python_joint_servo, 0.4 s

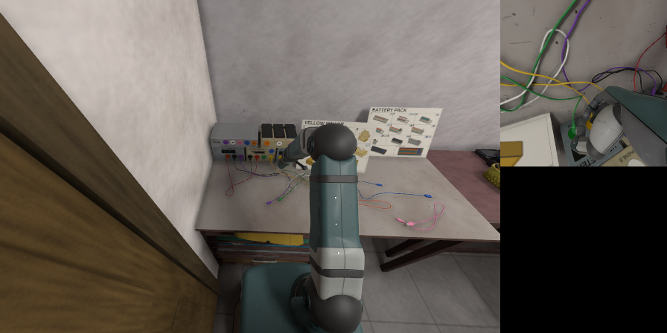R joints -1 43 99 3 -120, 704 -23 67, 72 -51 -48, 1 69 -72, 9, tips 17 30 106, 18 65 108, 6 43 75. Torso joints 626. Base. Camera 18 177 757, 68 3 -74, 4 -100 0
arm.servo_j([-0.021, 0.748, 1.730, 0.051, -2.094])
arm.gripper.move(0.009)
arm.move_thumb(0.017, 0.030, 0.106)
arm.move_index(0.018, 0.065, 0.108)
arm.move_middle(0.006, 0.043, 0.075)
torso.move(0.626)
base.move(0.000, 0.000, 0.000)

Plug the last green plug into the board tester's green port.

arm.servo_j([-0.013, 0.601, 1.879, 0.043, -1.524])
arm.move_index(0.018, 0.065, 0.107)
arm.move_middle(0.006, 0.043, 0.074)
base.move(0.000, 0.000, -0.001)
